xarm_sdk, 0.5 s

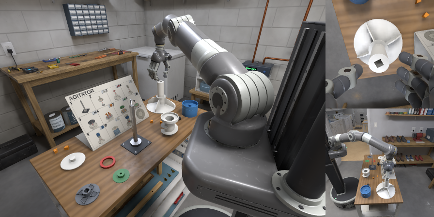R 513 -608 238, 1 2 -100, 50 86 2, 63, tips 0 -44 176, 30 43 178, 0 43 178, -30 43 178. Base. Camera 104 422 605, 31 -81 -49, -94 -35 -1
arm.set_servo_cartesian([513.2, -607.7, 238.3, 178.7, -0.3, 149.9])
arm.set_gripper_position(353)
arm.move_thumb(0.0, -44.0, 175.9)
arm.move_index(30.3, 42.6, 177.8)
arm.move_middle(0.0, 42.6, 177.8)
arm.move_ring(-30.3, 42.6, 177.8)
base.move(0.0, 0.0, 0.0)

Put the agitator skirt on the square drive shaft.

arm.set_servo_cartesian([513.0, -608.0, 229.2, 178.8, -0.2, 150.0])
arm.set_gripper_position(358)
arm.move_thumb(0.0, -44.6, 176.0)
arm.move_index(30.3, 43.1, 178.2)
arm.move_middle(0.0, 43.1, 178.2)
arm.move_ring(-30.3, 43.1, 178.2)
